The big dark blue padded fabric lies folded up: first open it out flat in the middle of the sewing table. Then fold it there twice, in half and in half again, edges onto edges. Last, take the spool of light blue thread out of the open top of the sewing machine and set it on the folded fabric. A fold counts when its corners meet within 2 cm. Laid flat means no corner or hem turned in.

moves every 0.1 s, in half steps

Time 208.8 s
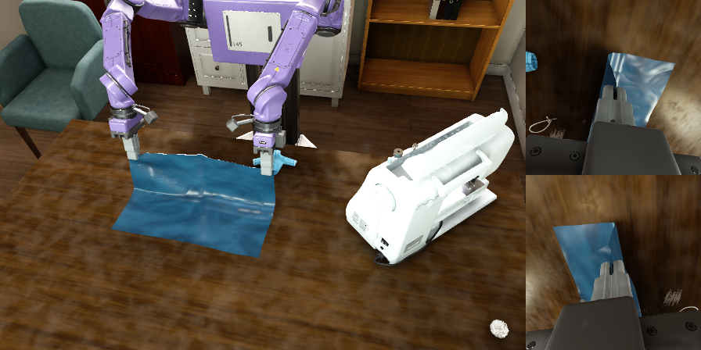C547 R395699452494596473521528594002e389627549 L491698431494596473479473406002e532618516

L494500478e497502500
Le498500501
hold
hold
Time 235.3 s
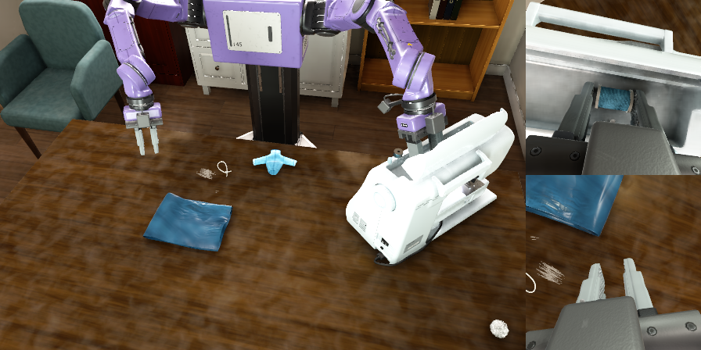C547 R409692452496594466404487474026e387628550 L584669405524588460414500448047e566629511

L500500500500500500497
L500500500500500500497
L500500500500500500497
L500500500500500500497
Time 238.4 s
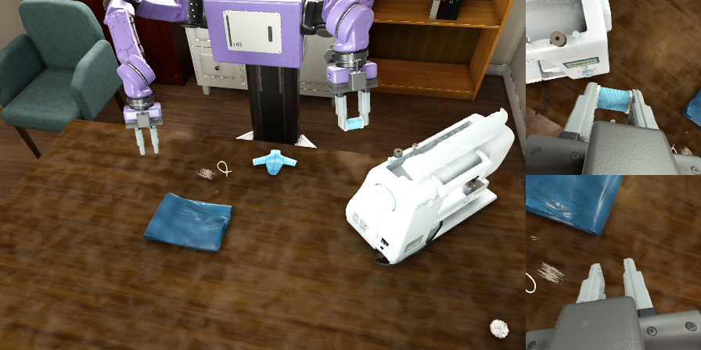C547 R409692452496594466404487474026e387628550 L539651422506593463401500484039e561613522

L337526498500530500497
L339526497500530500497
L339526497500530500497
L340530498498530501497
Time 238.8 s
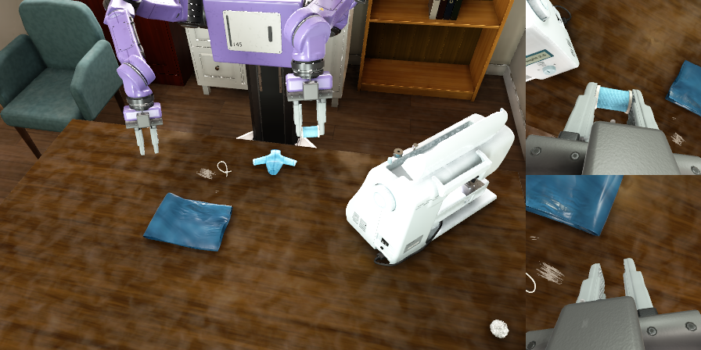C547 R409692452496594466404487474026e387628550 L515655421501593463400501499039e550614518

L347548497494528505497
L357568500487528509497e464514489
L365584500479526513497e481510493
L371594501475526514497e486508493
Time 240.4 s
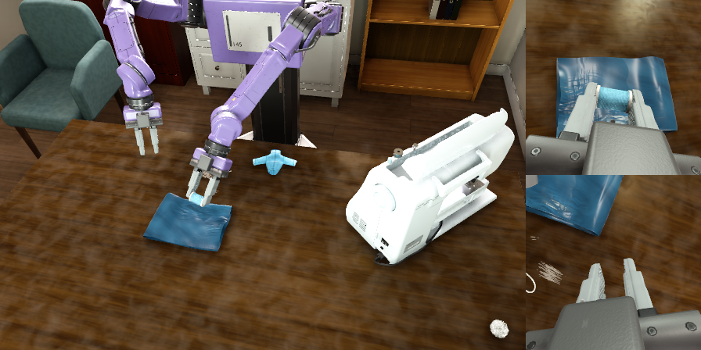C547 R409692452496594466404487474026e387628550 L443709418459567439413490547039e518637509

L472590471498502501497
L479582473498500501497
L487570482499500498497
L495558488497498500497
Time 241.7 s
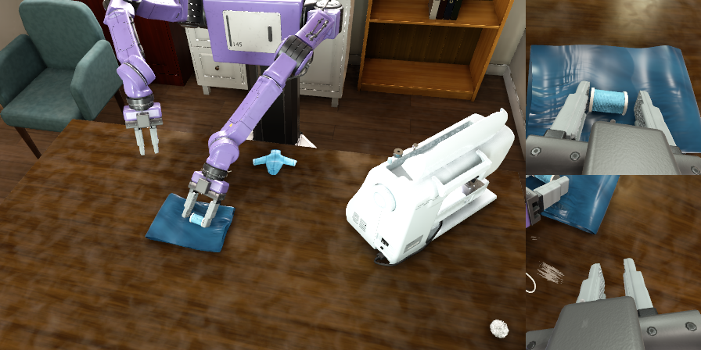C547 R409692452496594466404487474026e387628550 L439725414459567438413490548056e513656507

hold
hold
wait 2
L505478506
L508458512
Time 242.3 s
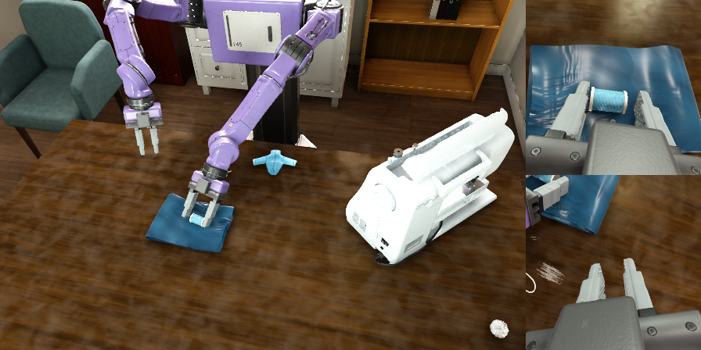C547 R409692452496594466404487474026e387628550 L439724414459567438413490548056e513656507

L513436518
L518428524502500499500
L528428539511498491500
L539432554522498483500
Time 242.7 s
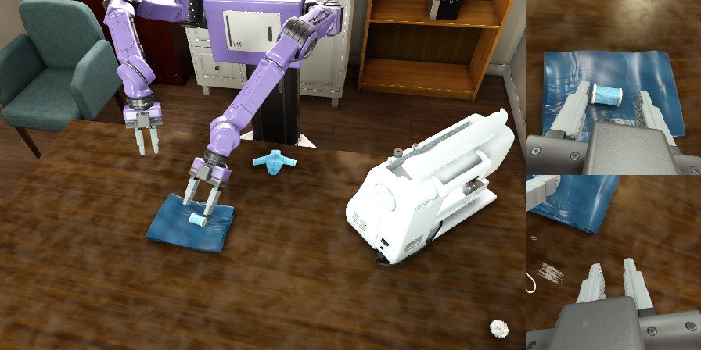C547 R409692452496594466404487474026e387628550 L442714418460569439412491547056e515644508

L548434567532498475500
L551434575536500471500e555434505
L552434579538500470500e549442508
L554434580538500470500e543448510
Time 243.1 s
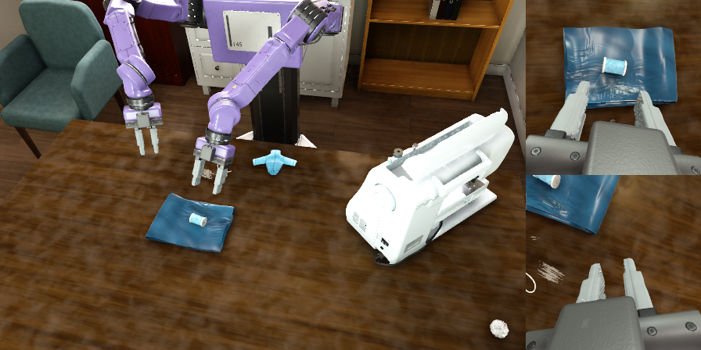C547 R409692452496594466404487474026e387628550 L450705429471583452411495545056e522633510

L555434582539500469500e533454514
L552436579538500470500e524460516
L540450558527500476500e515472511
Le508486506
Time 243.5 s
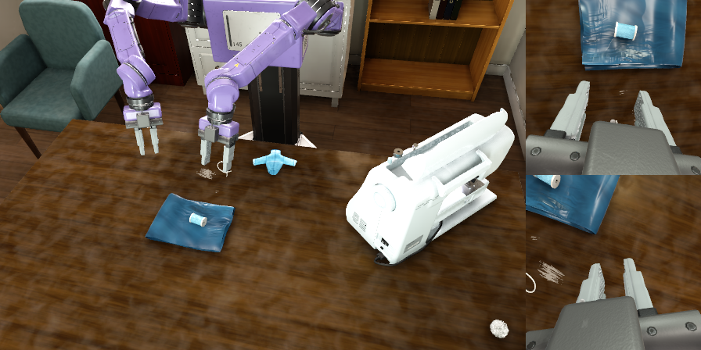C547 R409692452496594466404487474026e387628550 L457696440483593467410499544056e527626512

hold
L504496505
hold
hold
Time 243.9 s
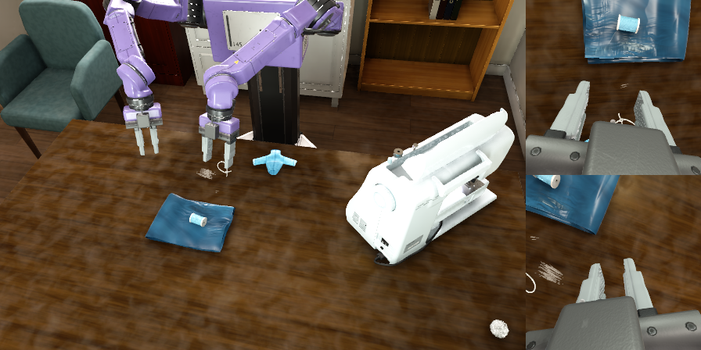C547 R409692452496594466404487474026e387628550 L457695441485594469410500544056e527625512

hold
hold
hold
hold
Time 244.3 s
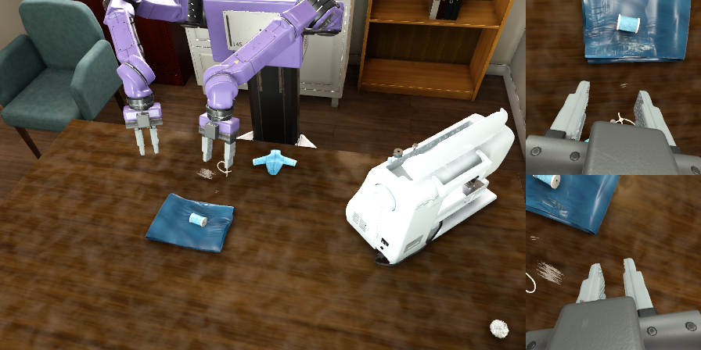C547 R409692452496594466404487474026e387628550 L457695441485594469410500544056e527625512

hold
hold
hold
hold
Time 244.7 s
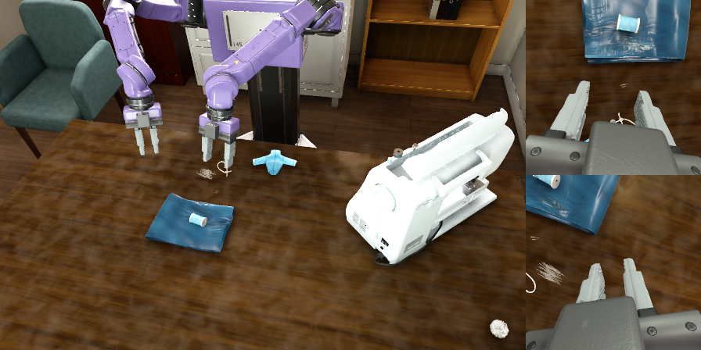C547 R409692452496594466404487474026e387628550 L457695441485594469410500544056e527625512

done
